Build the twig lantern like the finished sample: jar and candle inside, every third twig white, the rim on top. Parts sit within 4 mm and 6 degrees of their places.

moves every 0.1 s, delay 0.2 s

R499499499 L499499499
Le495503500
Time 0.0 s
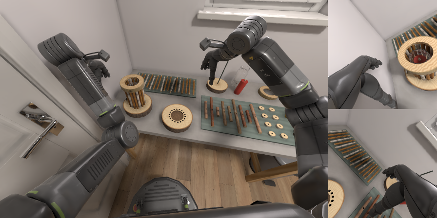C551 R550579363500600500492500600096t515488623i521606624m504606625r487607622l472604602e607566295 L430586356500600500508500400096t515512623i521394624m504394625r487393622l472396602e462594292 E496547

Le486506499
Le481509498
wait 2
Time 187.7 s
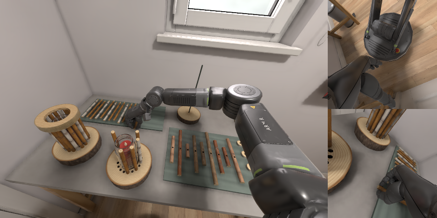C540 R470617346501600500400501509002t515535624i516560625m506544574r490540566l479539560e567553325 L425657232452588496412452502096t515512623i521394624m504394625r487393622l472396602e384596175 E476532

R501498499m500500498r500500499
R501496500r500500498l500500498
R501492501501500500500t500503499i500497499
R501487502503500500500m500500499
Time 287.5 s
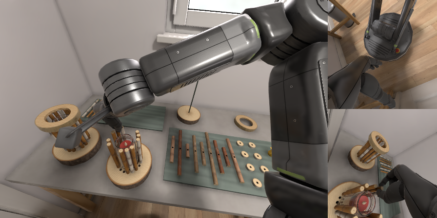C540 R467572308507598516417497556001t515535624i516557625m507545562r490543556l478541551e557501307 L425657232452588496412452502096t515512623i521394624m504394625r487393622l472396602e384596175 E476532

R501505500
R501506500
Rt501509497i501492497
R501501500t500503499i500497499
Rt500499500i500501500
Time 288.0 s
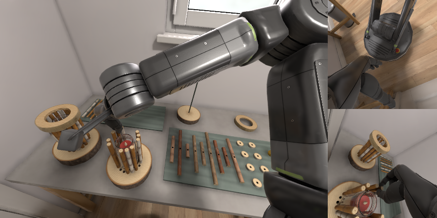C540 R466574308507598516417497556001t515535624i516557625m507545562r490543556l478541551e556502308 L425657232452588496412452502096t515512623i521394624m504394625r487393622l472396602e384596175 E476532

Rt500498500i500501500
Rt500498500i500502500
Rt500498500i500502500
hold
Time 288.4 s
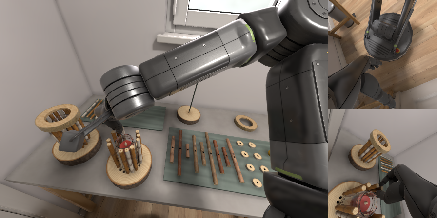C540 R466575308507598516417497556004t515533624i516559625m507545562r490543556l478541551e556502308 L425657232452588496412452502096t515512623i521394624m504394625r487393622l472396602e384596175 E476532

Ri500502500m500499503r500498502l500499502
R502497500m500499504r500499504l500499503
R502489500m500499508r500498507l501497504
R500481501m500500505l501499505
R496479509500497500500i499500500m500500503r500500504e504496496
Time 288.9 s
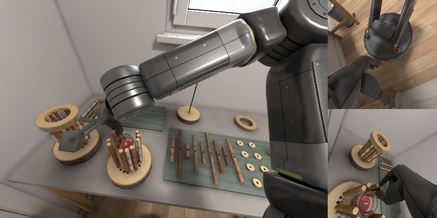C540 R467574308507598516417497556006t515532624i516562625m507544565r490542558l478540553e557502307 L425657232452588496412452502096t515512623i521394624m504394625r487393622l472396602e384596175 E476532

R490484519501495500500m500500502r500500502l500500503
R482493533501492499500r500500502
R476504543501490499500m500500502l500500502
R473515548502488499500m499500502r500500502e481524518
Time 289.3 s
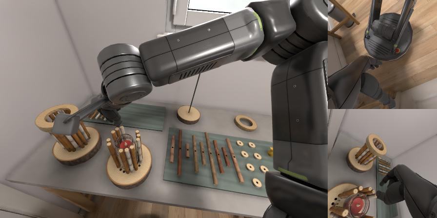C540 R464567312506598517416496553006t515532624i515562625m507544570r490541563l479539557e558501307 L425657232452588496412452502096t515512623i521394624m504394625r487393622l472396602e384596175 E476532

R474523546502488499500m499500502r500499501
R476530543502488499500m500500502r500499501
R477534541502489499500m500500502
R478536540503489499500e478534515
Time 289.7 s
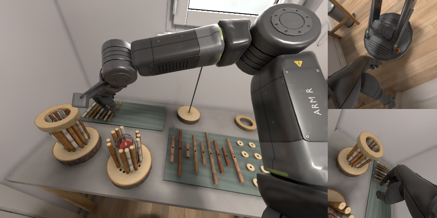C540 R453574331506598519408498538006t515532624i515562626m506544572r490541566l479539559e549513316 L425657232452588496412452502096t515512623i521394624m504394625r487393622l472396602e384596175 E476532

R477536539503488499500e475535513
R477536539502488500500e474538511
R478536539502489500500
R479539538502489499500
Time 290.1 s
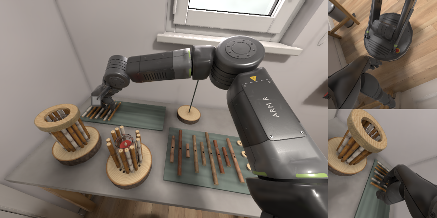C540 R443588348505597523403500523006t515532624i515562626m506544574r490540566l479539559e539528321 L425657232452588496412452502096t515512623i521394624m504394625r487393622l472396602e384596175 E476532

R481538533502489499500
R488535521502493500500
R495530510
R499516502
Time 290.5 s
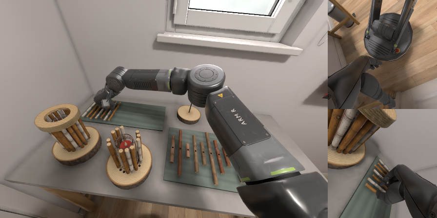C540 R435603362503597525400501508006t515532624i515562626m506544574r490540566l479539559e529545322 L426657232452588496412452502096t515512623i521394624m504394625r487393622l472396602e385596175 E476532

R501506500
hold
hold
hold
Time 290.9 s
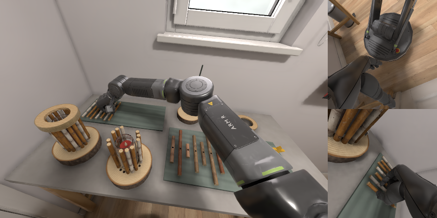C540 R434610363502597526400500507006t515532624i515562626m506544574r490540566l479539559e528548322 L426657232452588496412452502096t515512623i521394624m504394625r487393622l472396602e384596175 E476532

R501506496
R501513493
R503515493e500505501
R504510496e502500500
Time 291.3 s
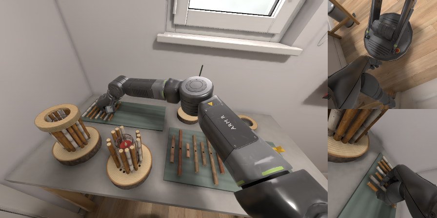C540 R434611363502597526400500507006t515532624i515562626m506544574r490540566l479539559e528550322 L426657232452588496412452502096t515512623i521394624m504394625r487393622l472396602e384596175 E476532

hold
R502501499
hold
Rt500503500i501497500
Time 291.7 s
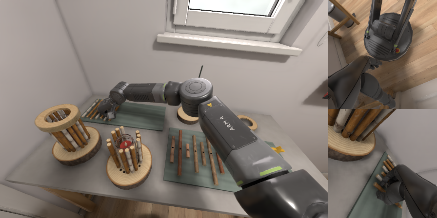C540 R435616361502597526400500507006t515532624i515562626m506544574r490540566l479539559e529550323 L426657232452588496412452502096t515512623i521394624m504394625r487393622l472396602e384596175 E476532

Rt500505500i501495500
Ri501495500
Rt500505500i500495500
Rt500503499i500496499
Rm500500498r500500498l500500498
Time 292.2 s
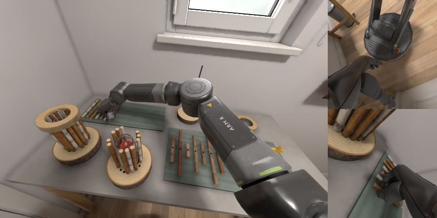C540 R435616361502597526400500507002t515535625i516559626m506544574r490540566l479539559e529550323 L426657232452588496412452502096t515512623i521394624m504394625r487393622l472396602e385596175 E476532

R501499498m500500497r500500497
R501499491t500504499l501500497
R500499484m500500497r500501498l501501498
R500499479
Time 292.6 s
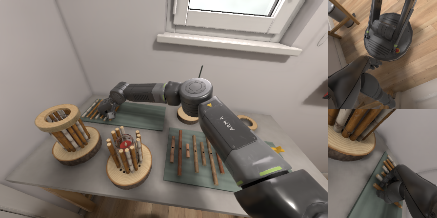C540 R435616361502597526400500507001t515535625i516558626m506544572r490540564l478539558e529549323 L426657232452588496412452502096t515512623i521394624m504394625r487393622l472396602e385596175 E476532

R499499479
R500499485
R500499491t501503499i501498499r500500499
Rt500501500i500499500r500500499
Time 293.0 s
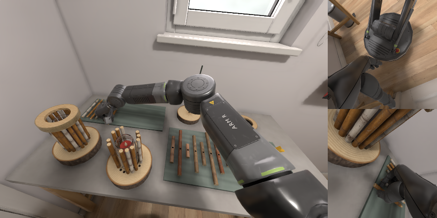C540 R434616354502597526400500507001t515535625i516558626m506544570r490541562l479540556e530546323 L426657232452588496412452502096t515512623i521394624m504394625r487393622l472396602e384596175 E476532

Rt500499500i500501500r500500501
Rt500498500r500500501
Rt500498500i500502500
Rt500497500i499503500
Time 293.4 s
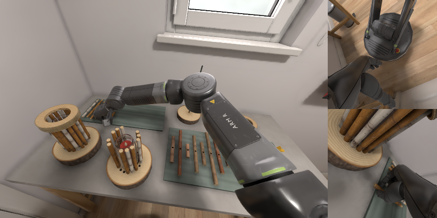C540 R434616352502597526400500507002t515534625i516559626m506544570r491541562l479540556e530546323 L426657232452588496412452502096t515512623i521394624m504394625r487393622l472396602e384596175 E476532

Rt500497500i499504500
Rm500500502r500500501l500499501
Rr500500502l500500502
Rt501500500i500501500m500499503l500500502
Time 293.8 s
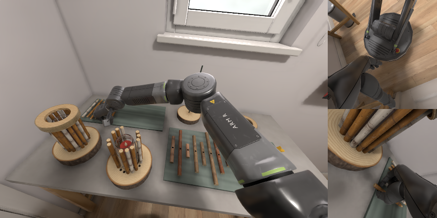C540 R434616352502597526400500507007t514531625i515562626m506544570r491541563l479540556e530546323 L426657232452588496412452502096t515512623i521394624m504394625r487393622l472396602e385596175 E476532

R501499498m500500502r499500502l500500502
R501498493i500499500m500500502
R500498488r500499501
R500500489500499500500l500499501
R501503495
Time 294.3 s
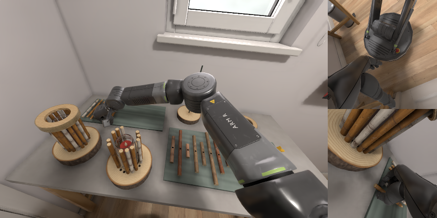C540 R434616351502597526400500508008t515531625i515563626m506544573r490541565l479540559e530545323 L426657232452588496412452502096t515512623i521394624m504394625r487393622l472396602e385596175 E476532

R501504499
R501502500
hold
hold
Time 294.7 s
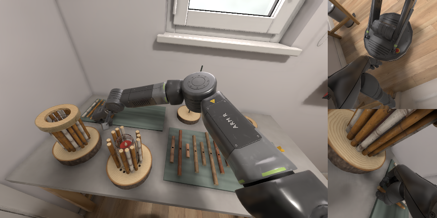C540 R434617349502597526400500507007t515531625i515562626m506544574r490540566l479539560e530545323 L426657232452588496412452502096t515512623i521394624m504394625r487393622l472396602e385596175 E476532

hold
R502498499t500504500i501496500e499495499
Rt500506500i501494500e499496499
Ri501493500
R501499500t500506500i501493500
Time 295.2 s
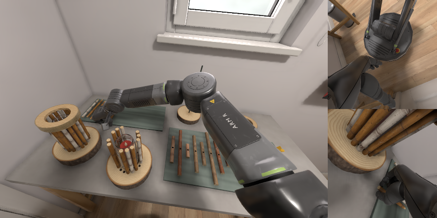C540 R434617349502597526400500507005t515532625i516560626m506544574r490540566l479539560e530544322 L426657232452588496412452502096t515512623i521394624m504394625r487393622l472396602e385596175 E476532

Rt500503499i500496499l500500499
Ri500497498m500500499r500500499
Rm500500498r500501498l500501498
R501496500
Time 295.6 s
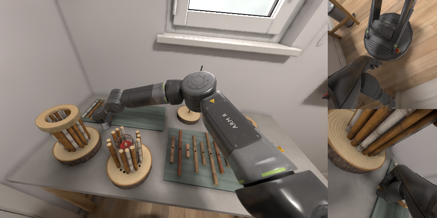C540 R434617349502597526400500507001t515534625i516557627m506544574r490540566l478539559e529545323 L425658232452588496412452502096t515512623i521394624m504394625r487393622l472396602e385596175 E476532

R501492500501500500500
R501485501502500500500
R501481502504500500500
R501478503504500500500
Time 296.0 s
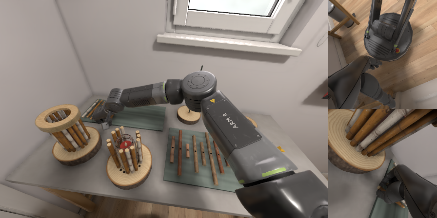C540 R434616349502596527400500507002t515534625i516558626m506544572r490541564l478540558e530543322 L426658232452588496412452502096t515512623i521394624m504394625r487393622l472396602e385596175 E476532

R502478504505500500500
R502479505505500500500
R502480506506500500500
R501481507506500499500e499486496
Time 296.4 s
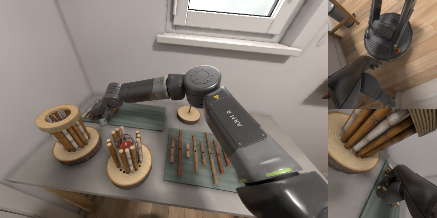C540 R434607351502595532400500507002t515534625i516558626m506544572r490541564l478540558e531538322 L425658232452588496412452502096t515512623i521394624m504394625r487393622l472396602e385596175 E476532

R501482507506500499500e497486496
R501483507507500500500
R502484507507500500500
R502484508508500500500
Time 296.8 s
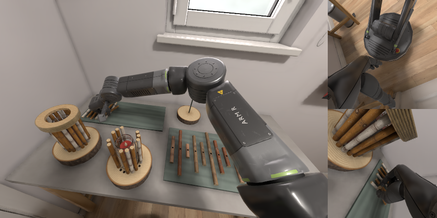C540 R434601353503592539400500507002t515534625i516558626m506544572r490541564l478540558e530534321 L426657232452588496412452502096t515512623i521394624m504394625r487393622l472396602e384596175 E476532

R502486508508500499500
R502487508509500499500
R502487508509500499500e500497499
R502488508510500500500e502501501
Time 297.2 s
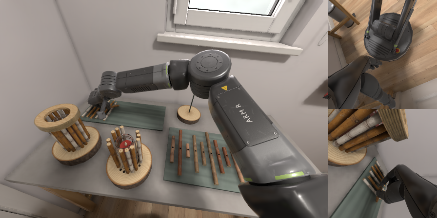C540 R434594357504587550400500507002t515534625i516558626m506544572r490541564l478540558e530529319 L426657232452588496412452502096t515512623i521394624m504394625r487393622l472396602e384596175 E476532

R502489509510500500500e502502501
R502491508510500499500e499498499
R501491507511500499500
R501493507512500499500
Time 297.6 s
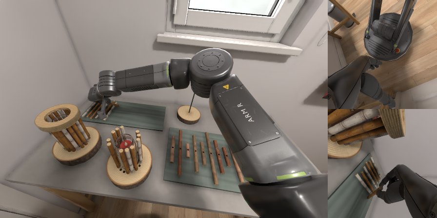C540 R435591361504580560400500507002t515534625i516558626m506544572r490541564l478540558e531529320 L426657232452588496412452502096t515512623i521394624m504394625r487393622l472396602e385596175 E476532

R502492507511500500500e500502501
R502495504507500500500e501503501
R502498501e499503501
Re498501500
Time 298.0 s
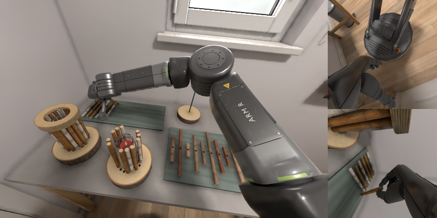C541 R435586364505569572400500507002t515534625i516558626m506544572r490541564l478540558e531528319 L426656231452588496412452502096t515512623i521394624m504394625r487393622l472396602e385595175 E476532

hold
R501499500
hold
hold
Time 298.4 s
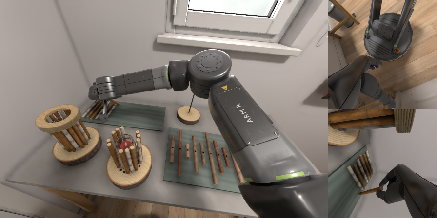C540 R435587365505568573400500507002t515534625i516558626m506544572r490541564l478540558e531530320 L425658232452588496412452502096t515512623i521394624m504394625r487393622l472396602e385596175 E476532

Rt501505498i501496499
R502497499t501509497i501492497m500500498r500500498l501500499
R506489499496501501500t502513496i502488496m500500497r500500497l501501498
R511480497491501501500m500500497
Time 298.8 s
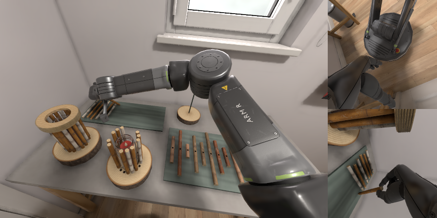C540 R435587365505568573400500507001t515535624i516558626m506544572r490541564l478540558e531530320 L425658232452588496412452502096t515512623i521394624m504394625r487393622l472396602e385596175 E476532

R515473493489501502500m500500497r499500497l500500498
R519472488488500502500m500500497r499500497l500500498
R523474480488500501500m500500497l500500498
R527475474488500501500m500500497r500501497l500501498e530483497
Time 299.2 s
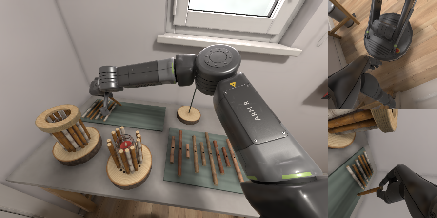C540 R439580363505576564400499508000t515535624i516557626m506544568r490541560l479540555e538525319 L425658232452588496412452502096t515512623i521394624m504394625r487393622l472396602e385596175 E476532

R530476471488501501500e533484496
R531477471488501502500m500500497r500501498l500501498e533487496
R530478471488501501500e533489495
R531480471488501501500
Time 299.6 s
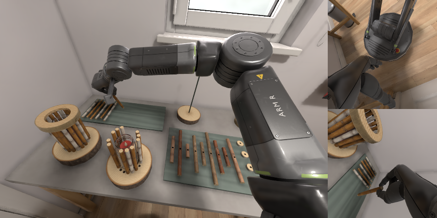C540 R449570353503586551400499508000t515535624i516557626m507544565r490541557l478541553e551518318 L426657232452588496412452502096t515512623i521394624m504394625r487393622l472396602e384596175 E476532

R530481471488501501500m500501499r500501499l500500499
R531481471488501501500
R531481471488501501500
R531482471488501501500e530497492
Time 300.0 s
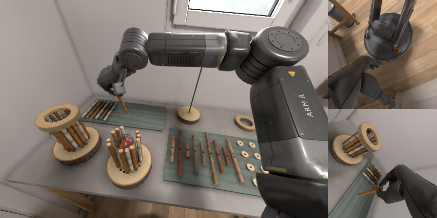C540 R461563341502593537400498510000t515535624i516557626m507545563r490542556l478542551e564516316 L425657232452588496412452502096t515512623i521394624m504394625r487393622l472396602e384596175 E476532

R531485471487501501500e531500492
R531489471488501501500e530502492
R530497469490501501500e530505492
R527504467494501501500e528504491
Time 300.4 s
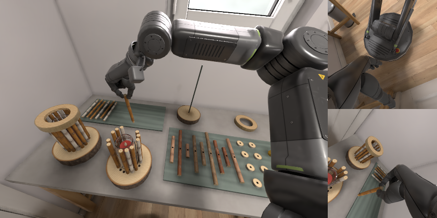C540 R473557328500598521401498511001t515535624i516557626m507545563r490542556l478542551e576516313 L425657232452588496412452502096t515512623i521394624m504394625r487393622l472396602e384596175 E476532

R524512465497501500500e525504491
R523517465499502500500e522504491
R522521465e520504491
R521521466499502500500
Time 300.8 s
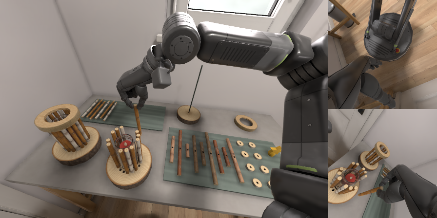C540 R483559315499599514401498512001t515535624i516557626m507545563r490542556l478542551e587518309 L425657232452588496412452502096t515512623i521394624m504394625r487393622l472396602e384596175 E476532

R518519470
R514515477
R508509487500501499500
hold
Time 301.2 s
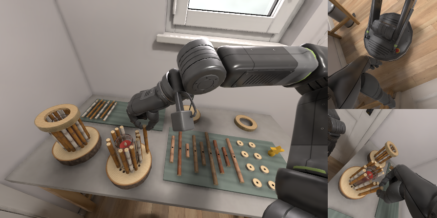C540 R491568302500599513401498515001t515535624i516557626m507545563r490542556l478542551e593520307 L425657232452588496412452502096t515512623i521394624m504394625r487393622l472396602e384596175 E476532

hold
hold
R500499500
hold
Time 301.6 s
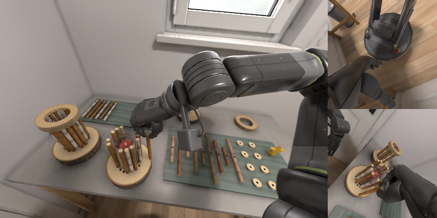C540 R492569300500599513401498516001t515535624i516557626m507545563r490542556l478542551e593520307 L425657232452588496412452502096t515512623i521394624m504394625r487393622l472396602e384596175 E476532

R499500500
hold
hold
hold
R496500494500500502500
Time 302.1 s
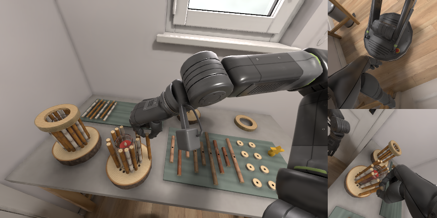C540 R492569300501599513401498516001t515535624i516557626m507545563r490542556l478542551e593519307 L425657232452588496412452502096t515512623i521394624m504394625r487393622l472396602e384596175 E476532

R492500488499500503500
R488501485499500503500
R487501486500500503500
R487501494500500502500e487492503
R487501501e487493503
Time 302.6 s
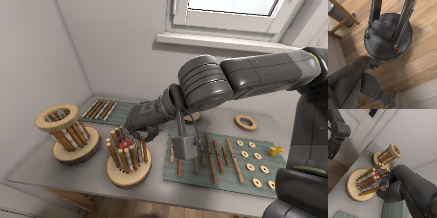C540 R488570296497599512401495516001t515535624i516557626m507545563r490542556l478542551e589517308 L425657232452588496412452502096t515512623i521394624m504394625r487393622l472396602e384596175 E476532

hold
R497500502
R500499500t500511496r500501500
hold
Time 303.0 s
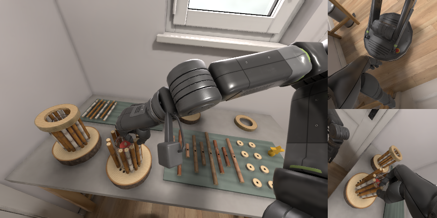C540 R484570295496599512401494516001t515535624i516557626m507545563r490542556l478542551e585515309 L425657232452588496412452502096t515512623i521394624m504394625r487393622l472396602e384596175 E476532

hold
hold
R501500499
R501501499
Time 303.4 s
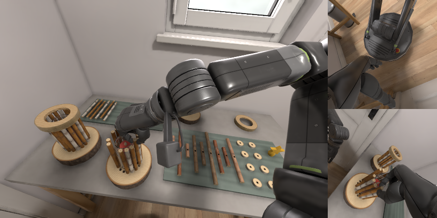C540 R484570295496599512401494516001t515535624i516557626m507545563r490543556l478542551e585515309 L425657232452588496412452502096t515512623i521394624m504394625r487393622l472396602e384596175 E476532

R501502500
R501503500
R501504500
hold
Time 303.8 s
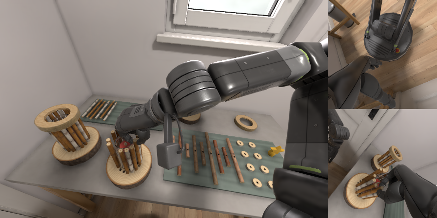C540 R484571295496599512401494516001t515535624i516557626m507545563r490543556l478542551e585516309 L425657232452588496412452502096t515512623i521394624m504394625r487393622l472396602e384596175 E476532

hold
hold
R501497500t502511497
R503493500
R508493501
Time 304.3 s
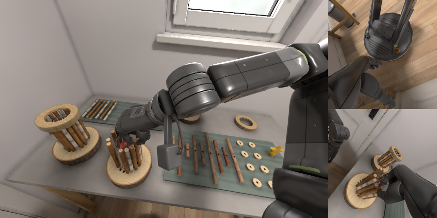C540 R484571295496599513401494516000t514536624i516557626m507545563r490543556l478542551e585516309 L425657232452588496412452502096t515512623i521394624m504394625r487393622l472396602e384596175 E476532

R514495502
R518498508
R517499514
R511500512
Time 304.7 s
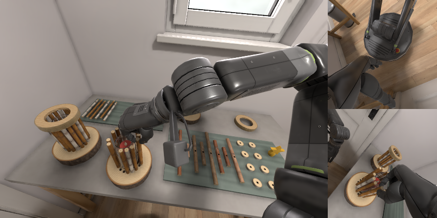C540 R488569296496599512401494516001t515536624i516557626m507545563r490543556l478542551e591518308 L425657232452588496412452502096t515512623i521394624m504394625r487393622l472396602e384596175 E476532

hold
hold
R500499500
hold
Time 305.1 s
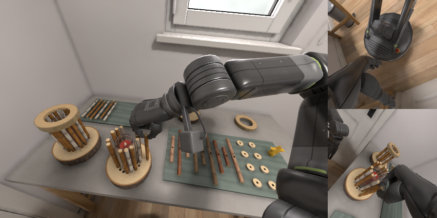C540 R491569299496599512401494516001t515536624i516557626m507545563r490543556l478542551e594521307 L425657232452588496412452502096t515512623i521394624m504394625r487393622l472396602e384596175 E476532

hold
R496500494
R491501488
R488501486499500501500e485489503
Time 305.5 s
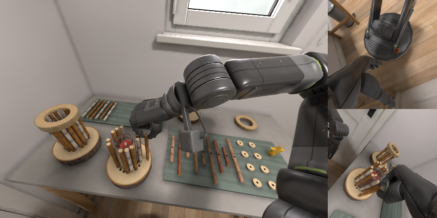C540 R491569299496599512401494516001t515536624i516557626m507545563r490543556l478542551e594521307 L425657232452588496412452502096t515512623i521394624m504394625r487393622l472396602e384596175 E476532

R487501489e485489503
R487501496e485492504
R489501501e487495504
R493500503
